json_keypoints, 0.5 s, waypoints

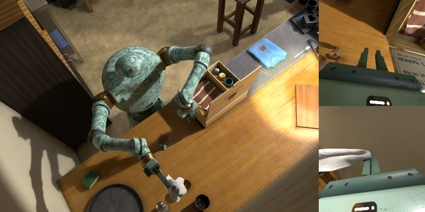R 778 -240 512, 99 1 -17, 17 -1 99, 2. L 519 88 249, 18 1 -98, 0 100 0, 22. Base. Camera 1007 -249 1650, -43 16 -89, 60 79 -15
{"right": {"points": [659.3, -242.0, 531.8, 775.7, -240.1, 500.7, 779.4, -240.4, 522.4]}, "left": {"points": [497.3, 87.9, 367.1, 518.6, 109.4, 249.2, 518.8, 67.6, 249.0]}, "base": [0.0, 0.0, 0.000]}

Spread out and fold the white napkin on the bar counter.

{"right": {"points": [659.1, -242.3, 531.6, 775.7, -240.5, 501.5, 779.1, -240.7, 521.2]}, "left": {"points": [497.2, 88.2, 367.2, 518.5, 109.6, 249.2, 518.7, 67.9, 249.1]}}
